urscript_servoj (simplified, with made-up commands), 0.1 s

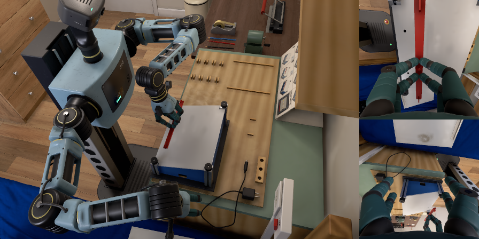R joints 90 76 -72 93 -70 104 14, 440 -367 1012, -5 32 -95, -99 -15 0, 100, tips 19 -58 131, 19 58 131, -19 58 131, -19 -58 131. L joints 99 6 -83 112 -91 99 106, 330 -62 981, 23 1 -97, 97 -1 23, 0, tips 19 8 129, 19 -8 129, -19 -8 129, -19 8 129. Torso joints 633. Base. Camera 588 -627 1793, -23 56 -79, 96 27 -9
right: servoj([1.5656, 1.3210, -1.2559, 1.6226, -1.2234, 1.8139, 0.2398])
right: rq_move(28)
right: set_thumb([0.019, -0.058, 0.131])
right: set_index([0.019, 0.058, 0.131])
right: set_middle([-0.019, 0.058, 0.131])
right: set_ring([-0.019, -0.058, 0.131])
left: servoj([1.7251, 0.1009, -1.4400, 1.9589, -1.5966, 1.7195, 1.8444])
left: rq_move(255)
left: set_thumb([0.019, 0.008, 0.129])
left: set_index([0.019, -0.008, 0.129])
left: set_middle([-0.019, -0.008, 0.129])
left: set_ring([-0.019, 0.008, 0.129])
set_torso([0.633])
set_base([0.000, 0.000, 0.0000])

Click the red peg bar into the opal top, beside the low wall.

right: servoj([1.5657, 1.3199, -1.2560, 1.6228, -1.2237, 1.8133, 0.2411])
right: rq_move(27)
left: servoj([1.6748, 0.0800, -1.5244, 2.0044, -1.6835, 1.6580, 1.9060])
left: set_thumb([0.019, -0.006, 0.121])
left: set_index([0.019, 0.015, 0.116])
left: set_middle([-0.019, 0.016, 0.115])
left: set_ring([-0.019, -0.016, 0.115])
